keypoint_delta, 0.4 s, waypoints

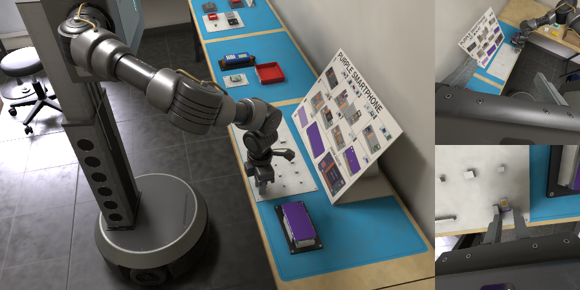R 65 944 790, 0 100 0, 26 0 -96, 23. L -49 355 1234, 37 66 -65, -89 6 -44, 110. Base. Camera 958, -5 69 72, 100 7 0

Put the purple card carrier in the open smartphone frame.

R500503500500500500500499499 L501500500 B500500500
